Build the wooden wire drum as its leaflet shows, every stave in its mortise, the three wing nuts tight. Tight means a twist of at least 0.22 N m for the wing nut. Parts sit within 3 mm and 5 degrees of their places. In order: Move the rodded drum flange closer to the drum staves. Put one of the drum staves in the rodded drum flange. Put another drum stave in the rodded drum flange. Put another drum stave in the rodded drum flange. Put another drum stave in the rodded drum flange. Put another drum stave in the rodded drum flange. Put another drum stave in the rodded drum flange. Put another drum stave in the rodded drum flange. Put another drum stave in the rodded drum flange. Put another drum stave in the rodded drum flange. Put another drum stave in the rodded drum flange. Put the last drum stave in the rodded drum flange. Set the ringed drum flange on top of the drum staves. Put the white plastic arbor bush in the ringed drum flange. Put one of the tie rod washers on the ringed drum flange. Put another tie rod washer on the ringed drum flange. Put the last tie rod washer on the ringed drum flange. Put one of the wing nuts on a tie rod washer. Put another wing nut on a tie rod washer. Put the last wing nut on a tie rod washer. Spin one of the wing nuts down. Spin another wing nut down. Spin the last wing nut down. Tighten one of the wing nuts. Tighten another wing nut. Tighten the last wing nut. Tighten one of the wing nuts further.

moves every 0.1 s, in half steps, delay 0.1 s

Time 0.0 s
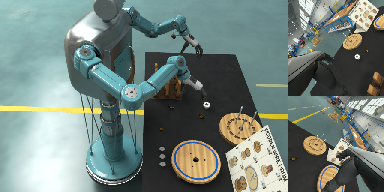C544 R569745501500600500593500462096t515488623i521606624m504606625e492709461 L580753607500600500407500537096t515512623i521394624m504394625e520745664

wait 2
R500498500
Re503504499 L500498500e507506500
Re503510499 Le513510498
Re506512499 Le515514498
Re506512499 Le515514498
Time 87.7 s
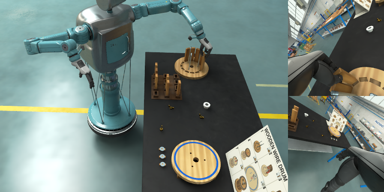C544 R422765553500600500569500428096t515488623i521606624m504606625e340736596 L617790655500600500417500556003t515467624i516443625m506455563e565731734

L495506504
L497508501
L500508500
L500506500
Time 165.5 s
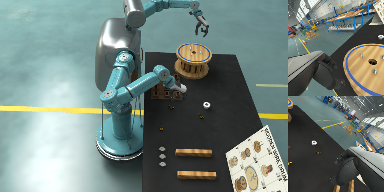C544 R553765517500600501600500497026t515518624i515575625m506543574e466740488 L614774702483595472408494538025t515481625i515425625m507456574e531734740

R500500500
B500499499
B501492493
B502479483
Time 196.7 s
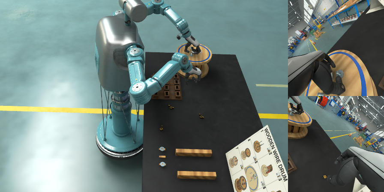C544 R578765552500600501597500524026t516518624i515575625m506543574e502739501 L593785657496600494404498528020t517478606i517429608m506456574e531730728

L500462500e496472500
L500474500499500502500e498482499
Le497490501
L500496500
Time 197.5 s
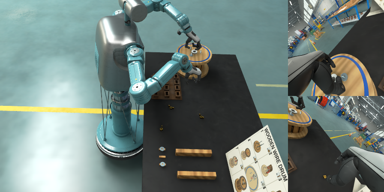C544 R578765552500600501597500524026t516518624i515575625m506543574e501739501 L593779657495600494404497528020t517478606i517429608m506456574e530726728

L500500500 B499498498
B498492491
B496482481
B493473471
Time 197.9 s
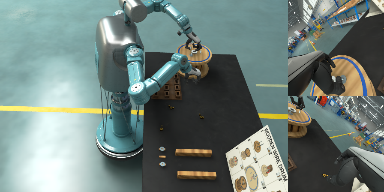C544 R576764546500600500598500522026t516518624i515575625m506543574e498739496 L594779651495600494405497531020t517478606i517429608m506456574e533726722

B490465461
B488458453
B486451446
B483445440
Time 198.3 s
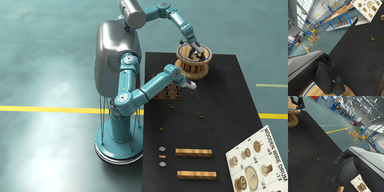C544 R562765513500600500600500508026t516518624i515575625m506543574e478739474 L595779613494600495410497543020t517478606i517429608m506456574e544726693

B482441435
B481438431
B480436428
B479435428
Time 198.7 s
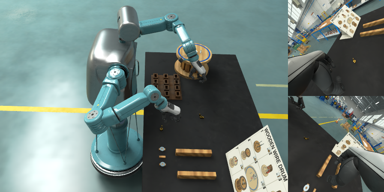C544 R533765466500600501599500487026t516518624i515575625m506543574e442739446 L586779558493600496421497561020t517478606i517429608m506456574e553726646

B479436429
B480438430
B482441433
B483445438
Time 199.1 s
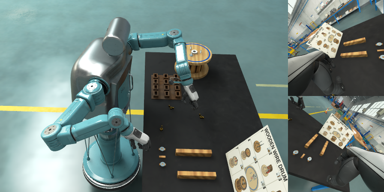C544 R498765430501600501595499468026t515518624i515575625m506543574e411739430 L567779510493600498434497575020t517478606i517429608m506456574e553726609

B485450445
B487456452
B490464460
B492472468
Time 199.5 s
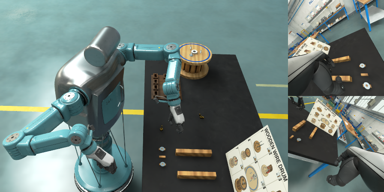C544 R460765403501600501588499452026t515518624i515575625m506543574e369739418 L542779470492600499448497586020t517478606i517429608m506456574e544726564

B495480478
B497489488
hold
hold
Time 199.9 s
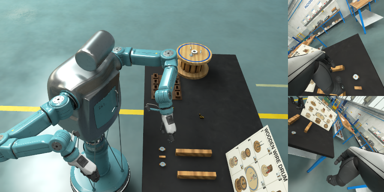C544 R450765398501600501586499448026t515518624i515575625m506543574e359739416 L535779461492600499452497588020t517478606i517429608m506456574e541726555

hold
hold
hold
hold
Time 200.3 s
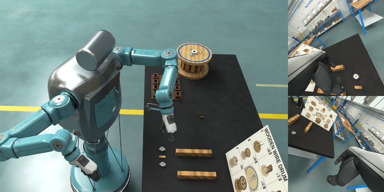C544 R450765398501600500586500448026t515518624i515575625m506543574e360739416 L535779461492600499452497588020t517478606i517429608m506456574e541726556

hold
L499524494501498498500t500501500i500498500
L497550489499496497500
L497578482500494496500
L497596479501492494500
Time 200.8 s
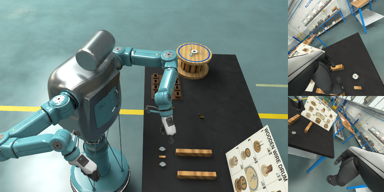C544 R450765398501600500586500448026t515518624i515575625m506543574e360739416 L535786460493600499450498587022t517479606i517427608m506456574e541731552

L494606475501492494500e488552459
L494608475500492493500e485554460
L495606478500492493500e481558462
L495602481500492496500e479560466
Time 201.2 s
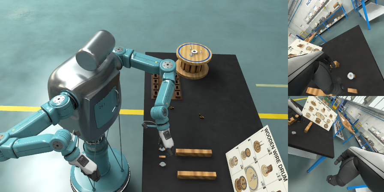C544 R450765398501600500586500448026t515518624i515575625m506543574e360739416 L534808455498600500445499584022t517479606i517427608m506456574e538743544

L497582486e482550475
L499560494499498497500e490536486
L501530498
hold
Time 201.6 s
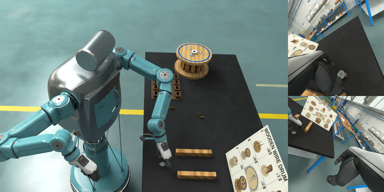C544 R450765398501600500586500448026t516518624i515575625m506543574e360739416 L534823453500600500443500582022t517479606i517427608m506456574e535750540

hold
hold
hold
L498512499
L498524499
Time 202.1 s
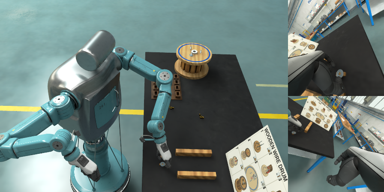C544 R450765398501600500586500448026t515518624i515575625m506543574e360739416 L534823453500600500443500582022t517479606i517427608m506456574e535750540

L498524499
L501512498
L500506500
L500502500
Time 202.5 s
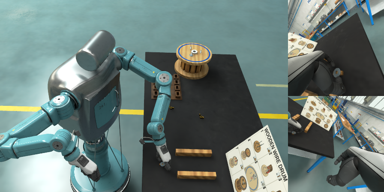C544 R450765398501600500586500448026t515518624i515575625m506543574e360739416 L534827452500600500443500582022t517479606i517427608m506456574e534753540

hold
hold
Lt500495500i500505500
hold
Li501505500
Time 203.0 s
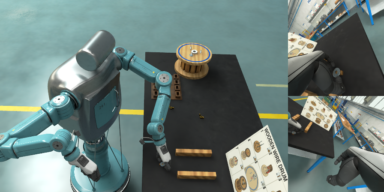C544 R450765398501600500586500448026t516518624i515575625m506543574e360739416 L534828452500600500443500582017t517475606i517430608m506456574e534753540

Lt501498500i501505500
Li501505500
Lt500498500i500505500
Lt500499500i499500500
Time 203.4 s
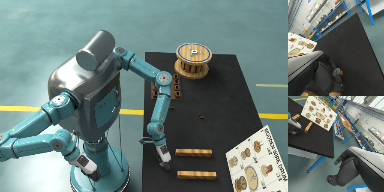C544 R450765398501600500586500448026t515518624i515575625m506543574e360739416 L534828452500600500443500582012t517473606i518436608m506456574e534753540

Lt500500499i500501499
Lt500498499i501503498m500500497
hold
L500490500t500497500i500504499m500500497
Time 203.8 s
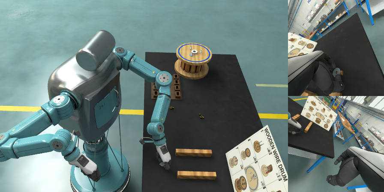C544 R450765398501600500586500448026t515518624i515575625m506543574e360739416 L534827452500600500443500582011t517473606i518436607m506456572e534753540

L500472500i500504499m500500497
L500448500t500497499i500505499m500500497
L500426500t500496498i501505499m500500497
L500412500e509444508
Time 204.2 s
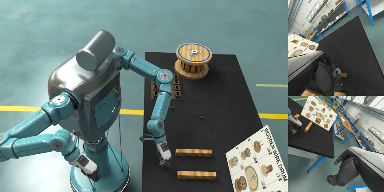C544 R450765398501600500586500448026t516518624i515575625m506543574e360739416 L534818452500600500443500582011t517472607i518436608m506456568e536748541

L500404500i501505498m500500497e507438507
L500402500e505436508
L500402500m500500497
L501402498
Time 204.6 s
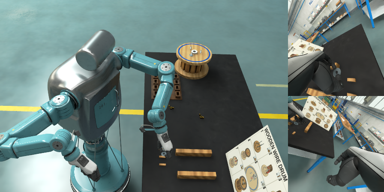C544 R450765398501600500586500448026t516518624i515575625m506543574e360739416 L534800452500600500443500582010t518472607i518436608m506456565e537738542

L500408500
L500422500m500499499
L500440500
L500464500
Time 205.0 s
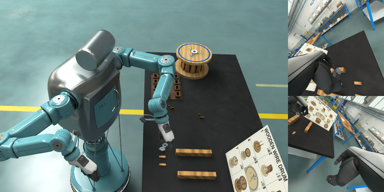C544 R450765398501600500586500448026t515518624i515575625m506543574e360739416 L534781452500600500443500582011t518472607i518436608m506455563e537727544

L500484500
hold
hold
hold
B501502502
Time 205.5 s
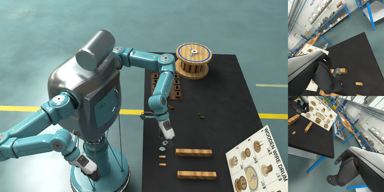C544 R450765398501600500586500448026t515518624i515575625m506543574e360739416 L534779452500600500443500582011t518472607i518436608m506455563e536726544

B502509509
B504518519
B506527529
B508536539
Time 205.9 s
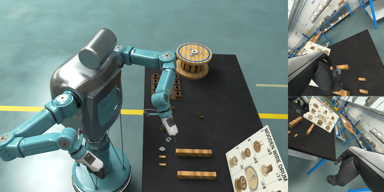C544 R462765405501600501588500453026t515518624i515575625m506543574e371739418 L543779463500600500439500579011t518472607i518436608m506455563e541726555

B509544547
B510551554
B510556560
B511561565
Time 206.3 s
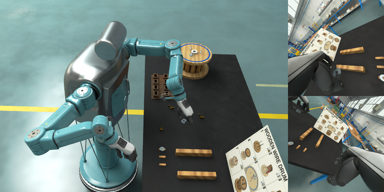C544 R492765426501600501594500466026t515518624i515575625m506543574e395739424 L564779494500600500428500570011t518472607i518436608m506455563e548726580

B512564568
B512566571
B512567572
B512567571
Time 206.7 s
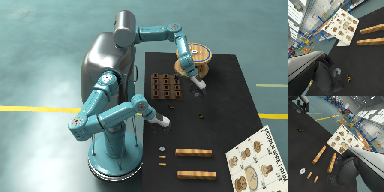C544 R536765471500600501599500489026t515518624i515575625m506543574e447739449 L590779555500600500414500551011t518472607i518436608m506455563e553726639

B511564569
B511561565
B510556560
B510550554
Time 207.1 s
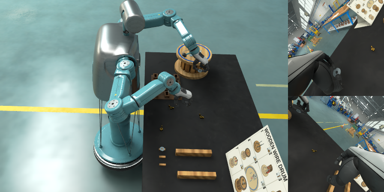C544 R561765511500600501600500507026t516518624i515575625m506543574e473739470 L599779603500600500406500534011t518472607i518436608m506455563e549726674

B509543547
B507536539
B506528530
B504519520
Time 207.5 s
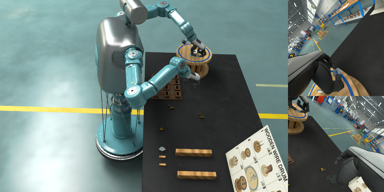C544 R576765546500600500598500521026t516518624i515575625m506543574e498739497 L600779643500600500402500520011t518472607i518436608m506455563e538726711

B502509510
hold
hold
hold
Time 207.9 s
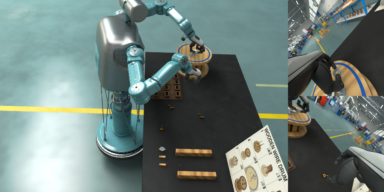C544 R577765550500600501597500523026t516518624i515575625m506543574e501739500 L599779647500600500402500519011t518472607i518436608m506455563e537726715

hold
hold
hold
L501500503
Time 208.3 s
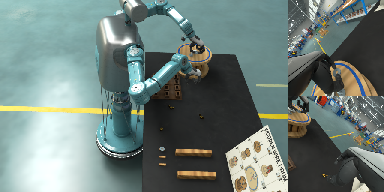C544 R577765550500600501597500523026t515518624i515575625m506543574e500739499 L599779647500600500402500519011t518472607i518436608m506455563e537726714

L497502524500498500500
L494504548500494500500
L490508576500492500500
L486510595500490500500
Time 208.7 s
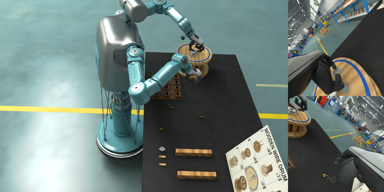C544 R577765550500600501597500523026t516518624i515575625m506543574e500739499 L598780656500600500401500515011t518472607i518436608m506455563e534727722

L485510604499490502500e460502576
L486510599499490502500e457498570
L489508578500492500500
L492506554502494501500
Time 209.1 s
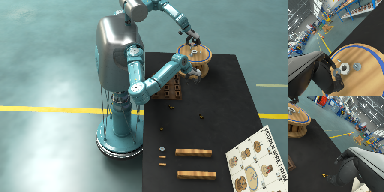C544 R577765550500600501597500523026t516518624i515575625m506543574e500738499 L595782676500600499400500508011t518472607i518436608m506455563e526728736

L497504528
hold
hold
hold
hold
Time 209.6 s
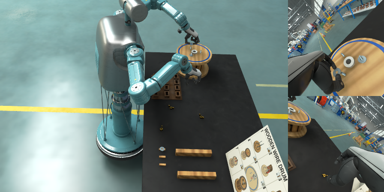C544 R577765550500600501597500523026t515518624i515575625m506543574e500738499 L595782679500600500400500507011t518472607i518436608m506455563e524728738

L500508496493500503500
L501516491487500506500
L500516493490500505500
L500512496
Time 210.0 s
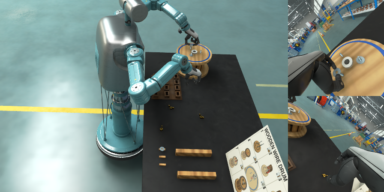C544 R577765550500600501597500523026t515518624i515575625m506543574e500738499 L595785678497600494400497507011t518472607i518436608m506455563e525730739

L501508498
L500508500
L500506500
L500506500
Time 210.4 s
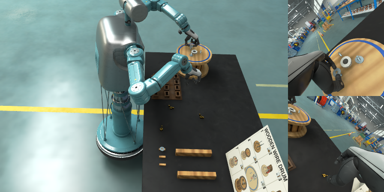C544 R577765550500600501597500523026t515518624i515575625m506543574e500738499 L595786678496600494400497507011t518472607i518436608m506455563e525731739

L500508500
L500510500
L500516500
L500520500
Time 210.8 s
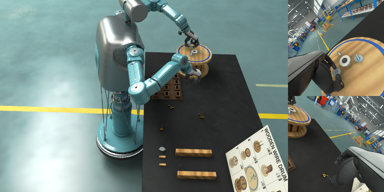C544 R577765550500600501597500523026t515518624i515575625m506543574e500738499 L595788678497600494400497507011t518472607i518436608m506455563e525732739

L500520500
L500514500
L500506500
hold
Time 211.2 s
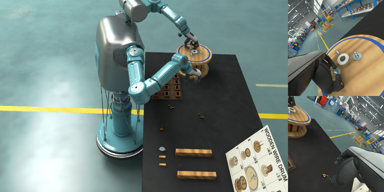C544 R577765550500600501597500523026t516518624i515575625m506543574e500738499 L595791678497600494400497507011t518472607i518436608m506455563e525734739

hold
Lt499498498i500503499
Lt500501500i500501500
Li500499500
Lt500502500i500498500
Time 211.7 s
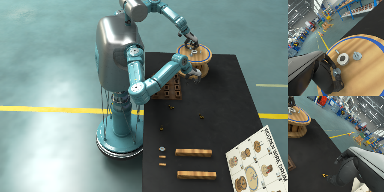C544 R577765550500600501597500523026t516518624i515575625m506543574e500738499 L595791678497600494400497507011t518473607i518436608m506455563e525734739

Lt500503500i500497500
Lt499504500i499495500m500500502
Lt499504500i499494500m500501505
Lm500500506
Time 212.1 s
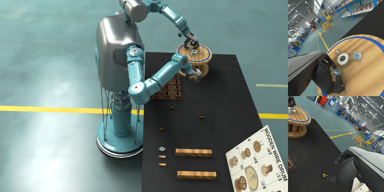C544 R577765550500600501597500523026t516518624i515575625m506543574e500738499 L595791678497600494400497507018t517477607i517431608m506456565e525734739

Lm500500506
Lm500500506
L500492500
L500478500
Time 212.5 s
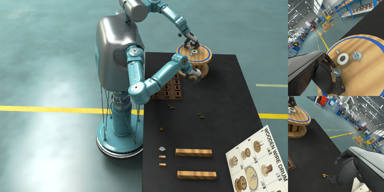C544 R577765550500600501597500523026t516518624i515575625m506543574e500738499 L595791678497600494400497507020t517478607i517429608m506456573e525734739

L500464500
L500452500i500500499m500500501
L500452500e496468500
L500460500e498476499
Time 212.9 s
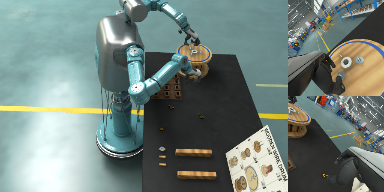C544 R577765550500600501597500523026t515518624i515575625m506543574e500738499 L595783678497600494400497507020t517478607i517429608m506456574e525731739

L500474500e497486501
L500490500
hold
hold
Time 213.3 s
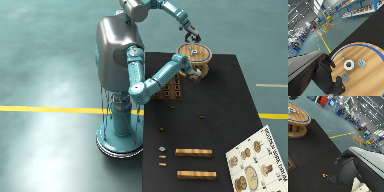C544 R577765550500600501597500523026t516518624i515575625m506543574e500739499 L595779678497600494400497507020t517478607i517429607m506456574e524727739

hold
L500500500
hold
B499497498
B498490492
B497480484
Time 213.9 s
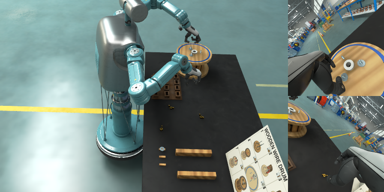C544 R577765549500600500597500523026t516518624i515575625m506543574e499739497 L595779677497600494400497508020t517478607i517429607m506456574e525727736

B495470475
B492461468
B490453461
B489446455
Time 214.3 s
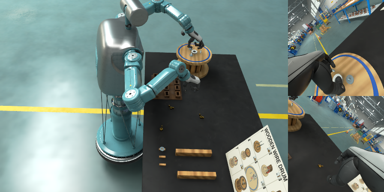C544 R571765525500600500599500514026t516518624i515575625m506543574e487739478 L599779651496600494401497516020t517478607i517429607m506456574e536727713

B488441451
B487437448
B486435446
B486435446
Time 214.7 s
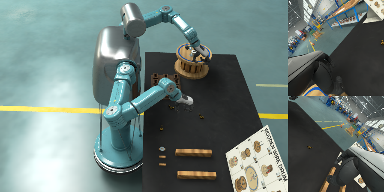C544 R554765483500600501600500499026t515518624i515575625m506543574e463739448 L601779603495600495405497531020t517478607i517429607m506456574e548727673

B486437447
B487440449
B488444453
B490449458
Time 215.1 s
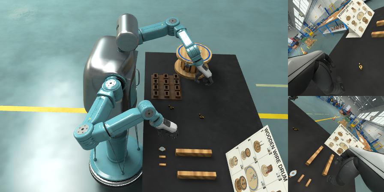C544 R529765442501600501599500483026t515518624i515575625m506543574e434739423 L594779553494600496411497546020t517478607i517429607m506456574e554727632

B492457464
B494465471
B495475479
B497485487
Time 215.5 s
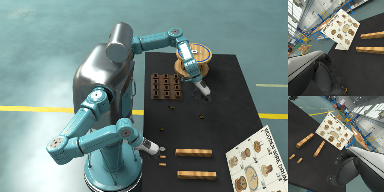C544 R509765418501600501596499473026t515518624i515575625m506543574e416739411 L586779521494600497416497555020t517478607i517429607m506456574e554727607

hold
hold
hold
hold
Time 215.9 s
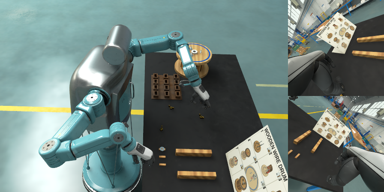C544 R507765416501600501596500472026t516518624i515575625m506543574e415739410 L585779518494600497417497556020t517478607i517429607m506456574e554727605

hold
hold
hold
L484512488500508500500t500501499i500498500
